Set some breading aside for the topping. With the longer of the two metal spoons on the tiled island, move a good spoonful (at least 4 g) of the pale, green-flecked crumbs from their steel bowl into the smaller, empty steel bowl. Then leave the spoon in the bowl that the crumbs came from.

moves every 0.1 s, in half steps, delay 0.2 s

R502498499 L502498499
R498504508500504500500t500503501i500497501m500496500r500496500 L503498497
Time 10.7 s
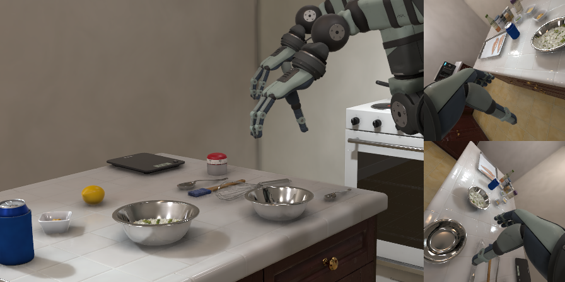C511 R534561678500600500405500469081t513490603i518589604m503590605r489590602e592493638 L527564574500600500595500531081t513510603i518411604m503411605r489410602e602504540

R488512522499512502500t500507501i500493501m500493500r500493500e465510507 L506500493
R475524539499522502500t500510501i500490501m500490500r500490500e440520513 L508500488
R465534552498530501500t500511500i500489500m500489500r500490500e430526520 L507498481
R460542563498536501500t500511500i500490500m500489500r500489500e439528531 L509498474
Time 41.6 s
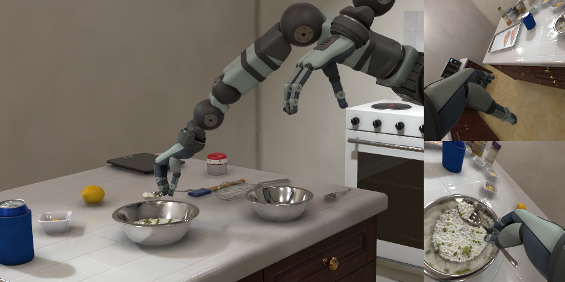C511 R468610641495597477412506548000t513531605i517543604m504533592r489546602e544517622 L538547538500600500595500531081t513510603i518411604m503411605r489410602e616484508

R562498532498496499500
R576498540498496499500
R587500547498494501500
R594500549498494501500
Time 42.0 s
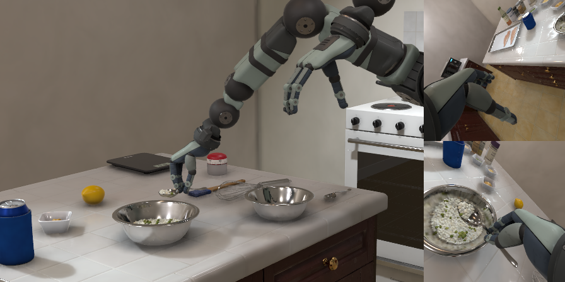C511 R479611646495597477411506546000t513531605i517543604m504533592r489546602e546513624 L538547538500600500595500531081t513510603i518411604m503411605r489410602e616484508

R598500552498494499500
R600498553498492499500
R601500553498492499500e511484557
R600500551499494502500
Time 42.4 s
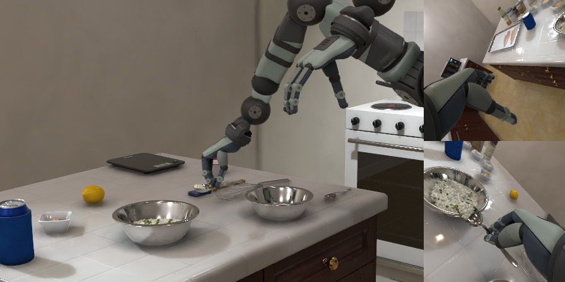C511 R498611657495597475409506542000t513531605i517543604m504533592r489546602e549507631 L538547538500600500595500531081t513510603i518411604m503411605r489410602e616485508

R598500550500494500500
R598498550498492499500
R598498552498492499500
R590500548500494500500
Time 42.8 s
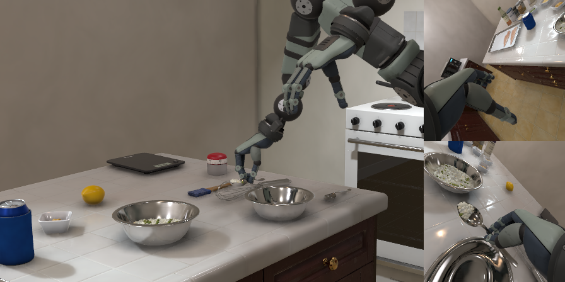C511 R518611668496597474407506537000t513531605i517543604m504533592r489546602e552504645 L538548539500600500595500531081t513510603i518411604m503411605r489410602e615484508

R580500541500494500500
R564500532
R547500524500496500500
R533500517
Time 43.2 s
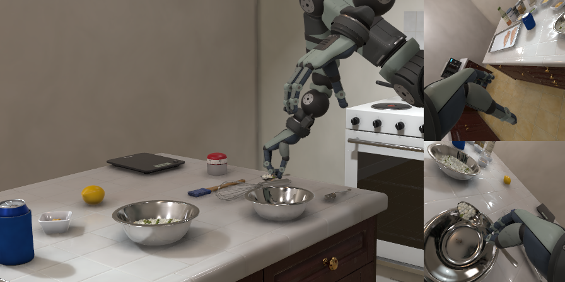C511 R535612678497596473406506533000t513531605i517543604m504533592r489546602e559504663 L538547539500600500595500531081t513510603i518411604m503411605r489410602e615484508

R520500512502498499500
R511500505507500496500
R506502502510500494500
R502504499514500494500
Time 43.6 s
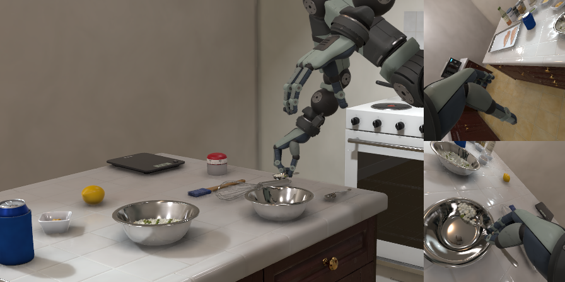C511 R541612682498597475405506532000t513531605i517543604m504533592r489546602e562504669 L538547539500600500595500531081t513510603i518411604m503411605r489410602e615485508

R501506498521500491500
R501506496528500489500
R502506494531500486500
R500502492533500484500
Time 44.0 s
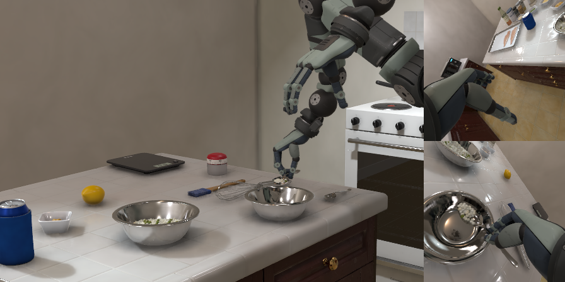C511 R541613683503599487406507533000t513531605i517543604m504533592r489546602e559504663 L538547539500600500595500531081t513510603i518411604m503411605r489410602e615485508

R498498491533500484500
R497492489534500482500
R497488489534500482500
R497486487533502480500
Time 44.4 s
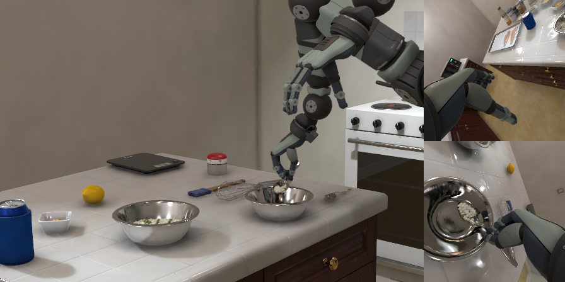C511 R541614682514598510407510535000t513531605i517543604m504533592r489546602e551505642 L538548538500600500595500531081t513510603i518411604m503411605r489410602e615484508

R497486487529506477500
R495486488528508475500
R493488488526510474500
R493490488524512473500e522520436
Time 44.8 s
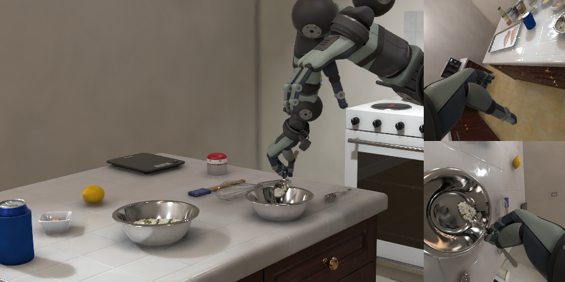C511 R540612680527592529409515539000t513531605i517543604m504533592r489546602e549513613 L538548538500600500595500531081t513510603i518411604m503411605r489410602e615484508

R493492488522514473500e517508463
R493492490520516474500e510506478
R493492490520518474500e502512486
R493492490520520474500e495514496
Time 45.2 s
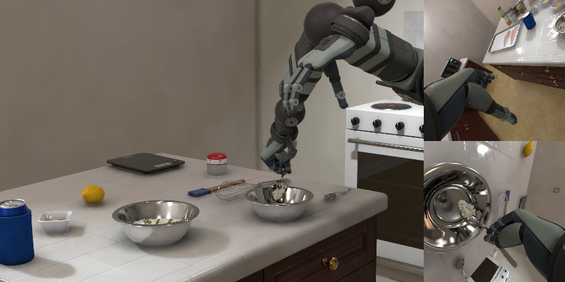C511 R539609678549576542418525551000t513531605i517543604m504533592r489546602e553518599 L538547538500600500595500531081t513510603i518411604m503411605r489410602e615484508

R493494490520522474500e488514505
R493496490517522476500e484518512
R494496490517524476500e482522514
R496496491517526478500e479528517
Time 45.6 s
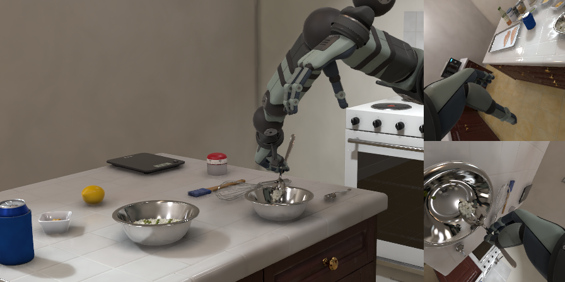C511 R538608676568559543432530567000t513531605i517543604m504533592r489546602e553520597 L538548538500600500595500531081t513510603i518411604m503411605r489410602e615484508

R496496491516524481500
R496496493513522485500
R497496495510518486500
R499498496507514490500i500497499
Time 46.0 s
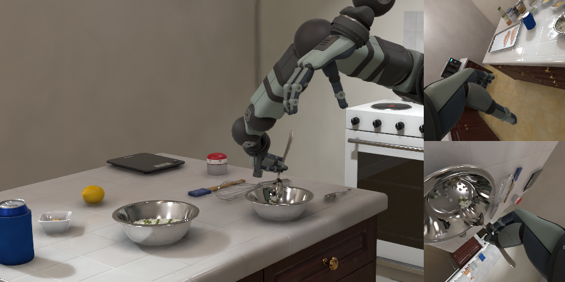C511 R536607673583544536449531580000t513531605i517543604m504533592r489546602e549525600 L538548538500600500595500531081t513510603i518411604m503411605r489410602e616485508

R501498496506510493500
hold
hold
hold
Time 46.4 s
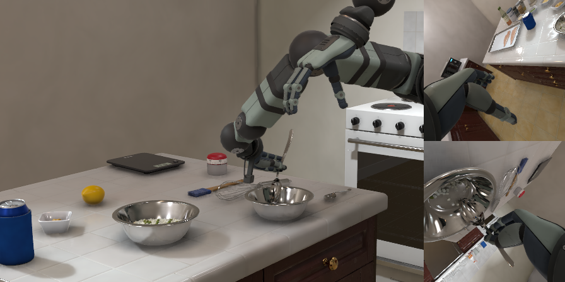C511 R536606672588536530459529586000t513531605i517542604m504533592r489546602e546531601 L538548538500600500595500531081t513510603i518411604m503411605r489410602e616485508

hold
hold
R505480497495498503500
R505458495492494506500
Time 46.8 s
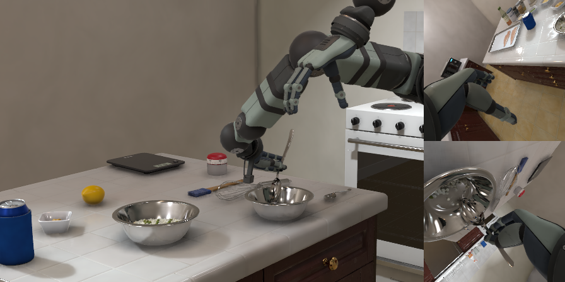C511 R536606672588536530459529586000t513531605i517542604m504533592r489546602e546531601 L538547538500600500595500531081t513510603i518411604m503411605r489410602e616484508

R503440490488488513500
R497438487485482517500e537416502
R483454485483480518500e533422517
R469476485484482519500e522442525
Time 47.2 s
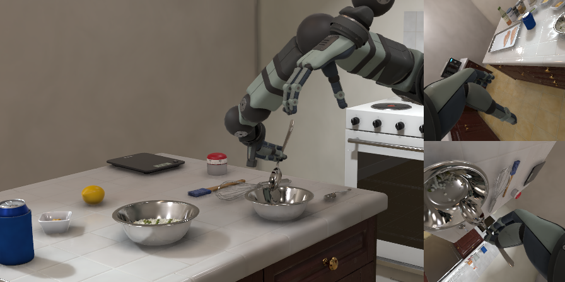C511 R536598671584544532452532582000t513531605i517542604m504533592r489546602e550523600 L538548538500600500595500531081t513510603i518411604m503411605r489410602e616484508

R445492481486484521500
R422498474487486523500
R409500468489490524500
R406500465491492525500
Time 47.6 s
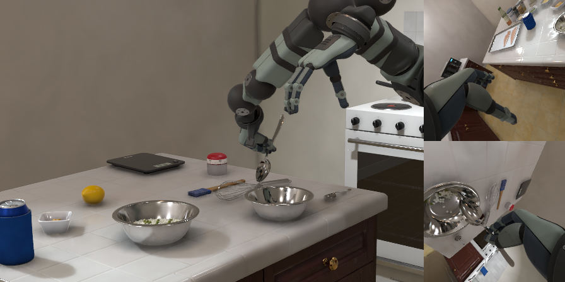C511 R527593668572559537437532571000t513531605i517542604m504533592r489546602e556509603 L538547538500600500595500531081t513510603i518411604m503411605r489410602e616485508

R404500465495496524500
R404500463498498522500
R404502463498498520500
R408504466498498520500
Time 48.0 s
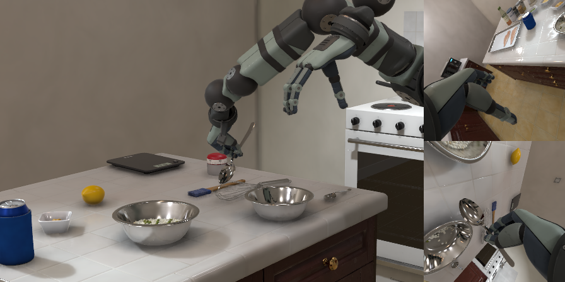C511 R506594660559572537429525566000t513531605i517542604m504533592r489546602e553511606 L538548538500600500595500531081t513510603i518411604m503411605r489410602e615485508

R417502469499500518500
R431502472502500515500
R448500479503500513500
R464500486502500509500
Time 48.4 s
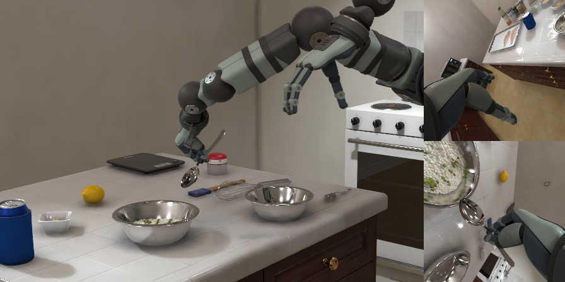C511 R487595653549579536426516566000t513531605i517542604m504533592r489546602e548519607 L538548538500600500595500531081t513510603i518411604m503411605r489410602e616485508

R483498493
R496498499499500502500
hold
hold
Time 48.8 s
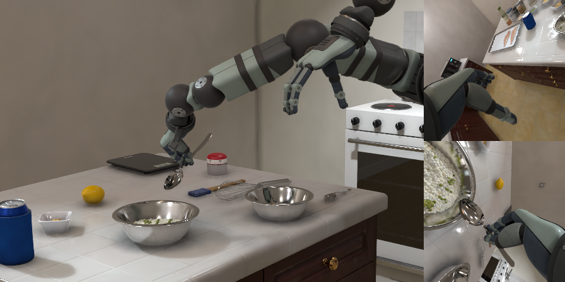C511 R480595650546581537426512566000t513531605i517542604m504533592r489546602e545525607 L538548538500600500595500531081t513510603i518411604m503411605r489410602e616484508

R502504501503494497500
R498508501504486493500
R493516502508480488500
R491518502508478486500
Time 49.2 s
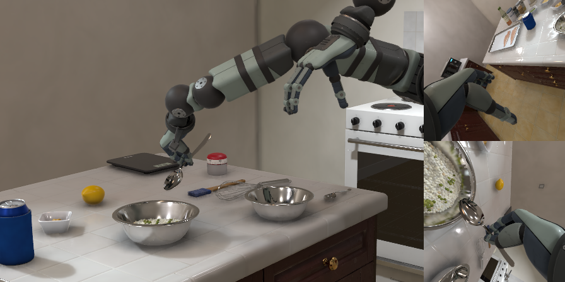C511 R479596651545580539424512564000t513531605i517542604m504533592r489546602e545526607 L538547538500600500595500531081t513510603i518411604m503411605r489410602e616484508

R491524502511478484500
R492524500510478486500
R494530498509484490500
R495534495508490494500
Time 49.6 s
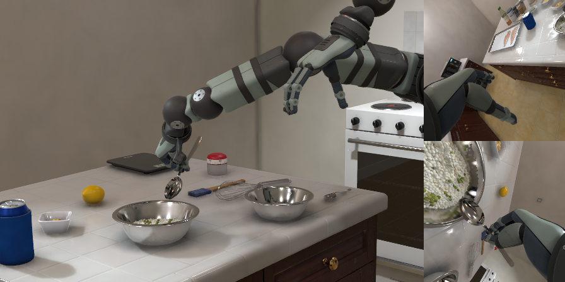C511 R477600651546572551417516553000t513531605i517542604m504533592r489546602e544532606 L538548538500600500595500531081t513510603i518411604m503411605r489410602e616484508

R496538491507494496500
R496540486507498498500
R497538482
R495532482
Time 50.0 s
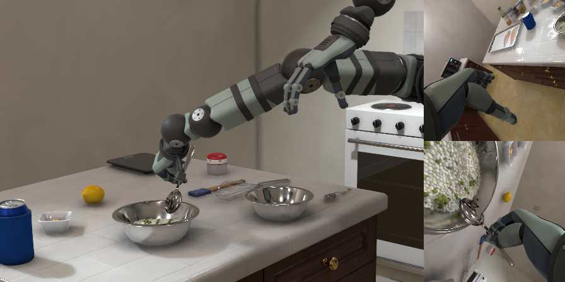C511 R475608650546567558414518547000t513531605i517542604m504533592r489546602e543540605 L538547538500600500595500531081t513510603i518411604m503411605r489410602e616484508

R495522482
R494514484
R497510487493500502500
R499510489488500507500
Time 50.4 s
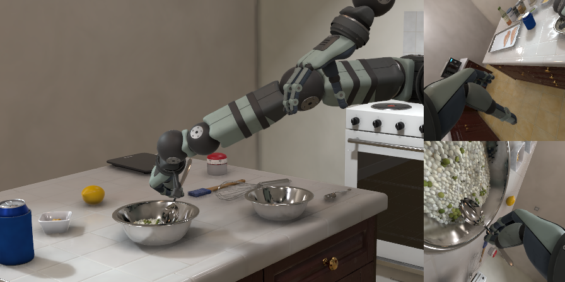C511 R473614647546566559414517548000t513531605i517542604m504533592r489546602e542549605 L538548538500600500595500531081t513510603i518411604m503411605r489410602e616484508

R499510489481500509500
R499512489478500511500
R497510487478500511500i500501500
R496510484478500511500
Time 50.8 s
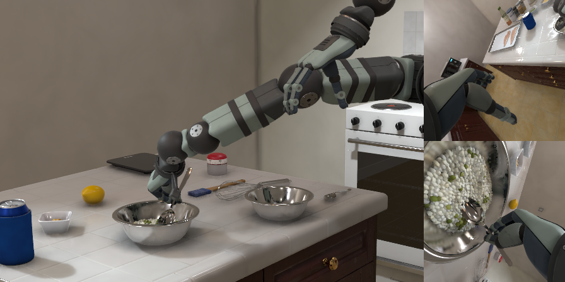C511 R472617644543574552413518546000t513531605i517542604m504533592r489546602e541548606 L538547538500600500595500531081t513510603i518411604m503411605r489410602e616484508

R495512482480500511500
R495512482480500511500
R494510484483500510500i500499499
R494506486485500508500i500498499
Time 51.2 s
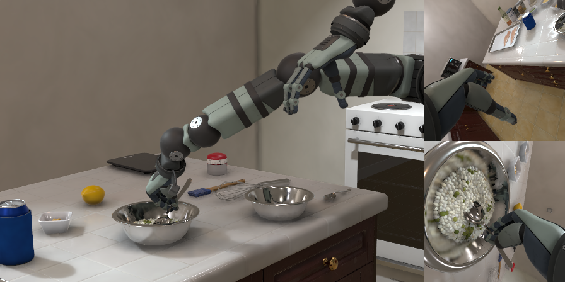C511 R470620640537584540412518543000t513531605i517543604m504533592r489546602e541542609 L538547538500600500595500531081t513510603i518411604m503411605r489410602e616484508

R494504486488500505500i500497499
R493498490491500504500i500498499
R494496492493500504500
R496492493492500506500
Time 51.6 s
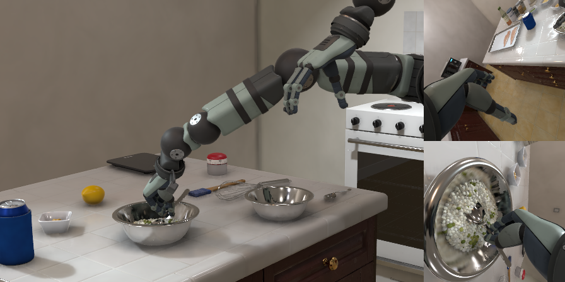C511 R468622637533589532411518542000t513531605i517543603m504533592r489546602e540540611 L538547538500600500595500531081t513510603i518411604m503411605r489410602e616484508

R499490496490500506500
R501486496486500506500
R502484499483500508500
R504482501483500508500
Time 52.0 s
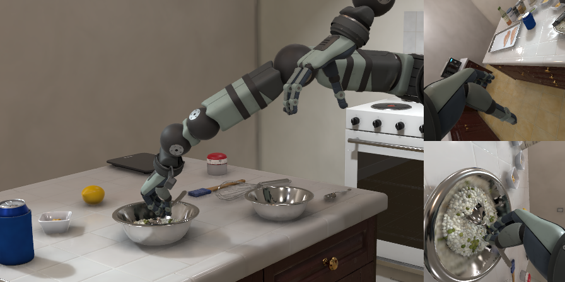C511 R467621635530592526410518540000t513531605i517542603m504533592r489546602e540538613 L538548538500600500595500531081t513510603i518411604m503411605r489410602e616484508

R505484504483500510500
R505482504480500511500
R505482504478500511500
R507482506478500511500
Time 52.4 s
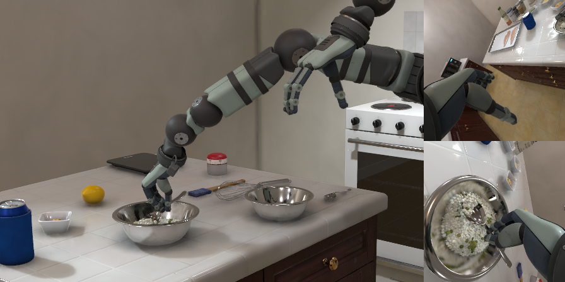C511 R466618635524596514409517538000t513531605i517542603m504533592r489546602e540530617 L538547538500600500595500531081t513510603i518411604m503411605r489410602e616484508

R509482511478500511500
R513480512478500511500
R514478516478498511500
R516480517478498511500
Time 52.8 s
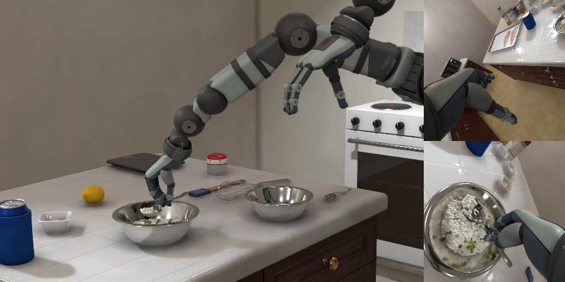C511 R467615636517598500408516536000t513531605i517542603m504533592r489546602e541523625 L538547538500600500595500531081t513510603i518411604m503411605r489410602e616484508

R516482517481500507500
R513486512486500506500
hold
hold
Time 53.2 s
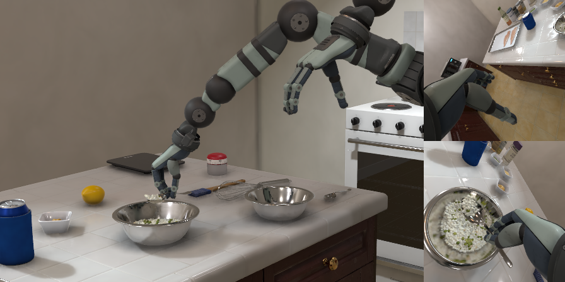C511 R469612639511598486407515533000t513531605i517542603m504533592r489546602e544516635 L538547539500600500595500531081t513510603i518411604m503411605r489410602e616484508

L503500497
hold
hold
hold
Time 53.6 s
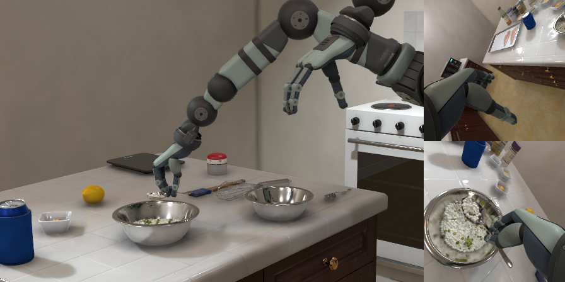C511 R470611639509598483406514532000t513531605i517542603m504533592r489546602e544515637 L538548538500600500595500531081t513510603i518411604m503411605r489410602e616485508

hold
hold
hold
hold
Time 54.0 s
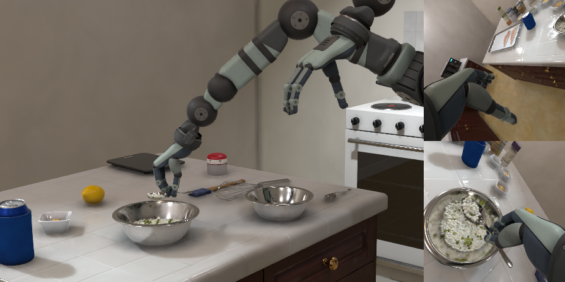C511 R470611640509598483406514532000t513531605i517542603m504533592r489546602e544515637 L538548539500600500595500531081t513510603i518411604m503411605r489410602e616485508

R517496507
R535496516
R551496525499502502500
R564498532499504502500
